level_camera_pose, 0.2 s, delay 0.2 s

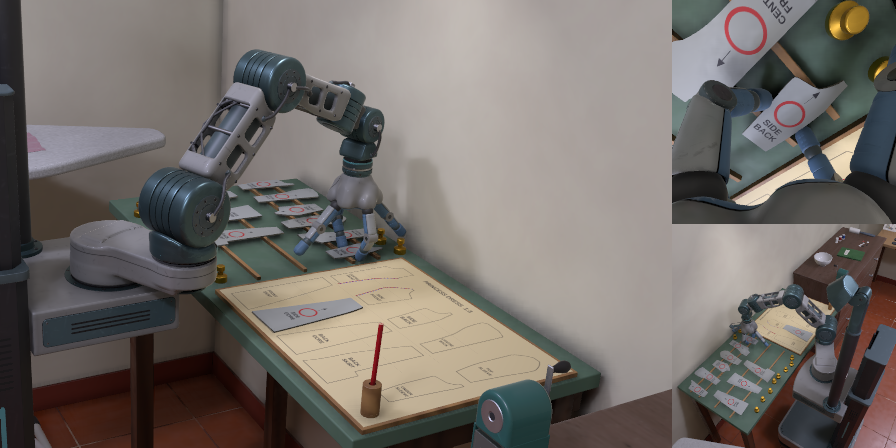R 81 761 1879, 0 100 0, 55 0 -84, 43, tips 0 -30 158, 124 0 138, 0 32 158, -124 0 138. Base. Camera 770, 2 35 93, 100 -7 0
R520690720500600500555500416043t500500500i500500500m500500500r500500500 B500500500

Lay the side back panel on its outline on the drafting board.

R520687720500600500555500416027t500504499i494500505m500493498r506500505
